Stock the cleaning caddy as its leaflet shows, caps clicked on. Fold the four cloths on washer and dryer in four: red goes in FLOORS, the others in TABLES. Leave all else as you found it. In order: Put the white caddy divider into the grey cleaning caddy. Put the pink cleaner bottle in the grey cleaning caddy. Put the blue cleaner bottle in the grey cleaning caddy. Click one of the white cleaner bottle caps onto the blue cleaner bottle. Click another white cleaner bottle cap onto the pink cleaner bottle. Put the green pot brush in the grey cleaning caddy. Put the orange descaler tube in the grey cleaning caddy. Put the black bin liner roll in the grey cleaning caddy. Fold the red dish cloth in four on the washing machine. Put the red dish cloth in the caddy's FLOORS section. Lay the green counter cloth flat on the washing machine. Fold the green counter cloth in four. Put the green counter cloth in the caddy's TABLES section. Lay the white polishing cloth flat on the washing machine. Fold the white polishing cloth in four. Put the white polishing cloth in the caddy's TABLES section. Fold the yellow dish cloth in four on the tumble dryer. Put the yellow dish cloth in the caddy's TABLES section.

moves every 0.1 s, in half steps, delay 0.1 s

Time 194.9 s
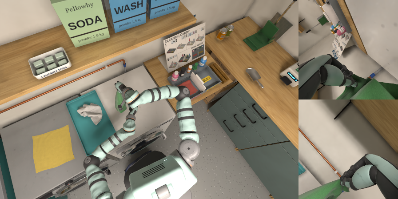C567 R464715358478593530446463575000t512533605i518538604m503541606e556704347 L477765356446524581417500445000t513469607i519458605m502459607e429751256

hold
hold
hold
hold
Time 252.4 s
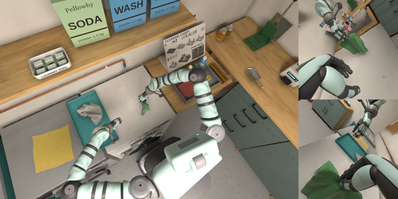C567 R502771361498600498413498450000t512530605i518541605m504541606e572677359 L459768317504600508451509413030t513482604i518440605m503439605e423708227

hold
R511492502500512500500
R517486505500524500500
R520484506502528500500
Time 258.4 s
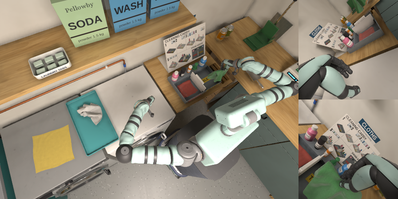C567 R645742416499600502447498585000t512530605i518541605m504542606e722706359 L515768357504600508452509413030t513482604i518440605m503439605e480708267

hold
hold
hold
hold
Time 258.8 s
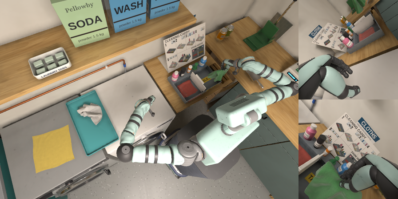C567 R646743417499600502447498585000t512530605i518541605m504542606e722707359 L516768358504600507452508413030t513482604i518440605m503439605e480708267

hold
hold
hold
hold
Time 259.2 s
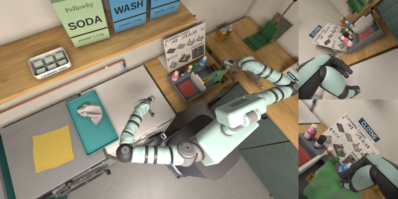C567 R645743417499600502447498585000t512530605i518541605m504542606e722707359 L515768357504600508452509413030t513482604i518440605m503439605e480708267

hold
hold
hold
hold
hold
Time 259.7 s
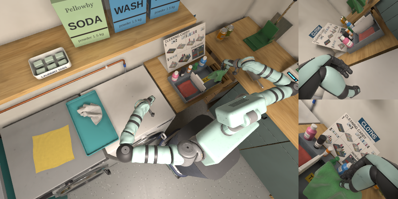C567 R646743417499600502447498585000t512530605i518541605m504542606e722707359 L515768357504600508452509413030t513482604i518440605m503439605e480708267

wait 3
R498516500500494500500
R496536503500490500500
R494542503500488500500e500482502
R494542503500488500500e497476507
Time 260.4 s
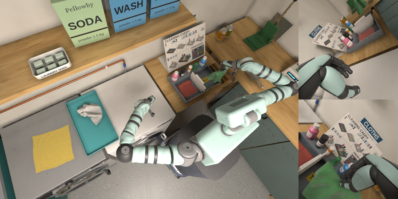C567 R645747418499600501444498583000t512530605i518541605m504542606e722707359 L515768357504600508452509413030t513482604i518440605m503439605e480708267

R494542503502488500500e494478511
R496540503502488500500e492478514
R498532500500488500500e494482511
R500526498500490500500e496486509
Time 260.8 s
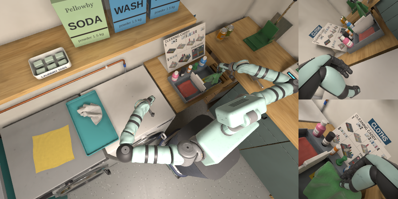C567 R644757419499600502436498577000t512530605i518541605m504542606e721702361 L516768357504600508452509413030t513482604i518440605m503439605e480708267

R499524496500490500500e496488509
R500522498500490502500e496488509
R502524498500490500500e494490511
R501522496500490500500e494490511
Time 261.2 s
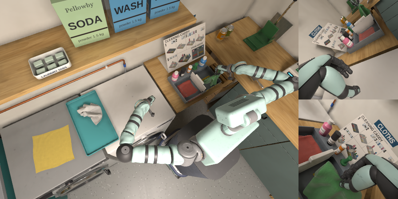C567 R644763419498600501430498572000t512530605i518541605m504542606e720699363 L516768357504600508452509413030t513482604i518440605m503439605e480708267

R504514489
R507506484
R511504482
R511504482
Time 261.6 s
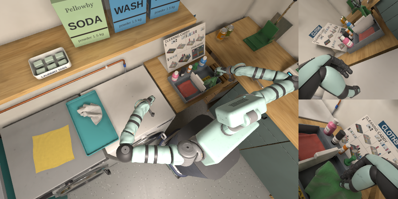C567 R644767417498600501427498569000t512530605i518541605m504542606e720698363 L515768358504600508452508413030t513482604i518440605m503439605e480708267

R511504482e504492487
R509504482e502490489
R506502489e501494494
hold
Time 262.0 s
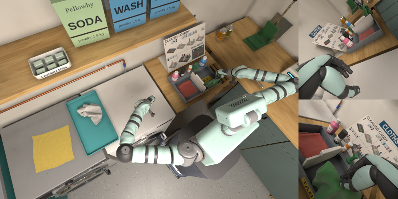C567 R647769414498600501427498569000t512530605i518541605m504542606e721697359 L516768357504600508452509413030t513482604i518440605m503439605e480708267

hold
hold
hold
hold
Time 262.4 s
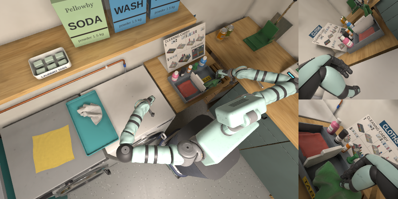C567 R647769413498600501427498569000t512530605i518541605m504542606e721697359 L516768357504600508452509413030t513482604i518440605m503439605e480708267

R499496496
hold
hold
hold
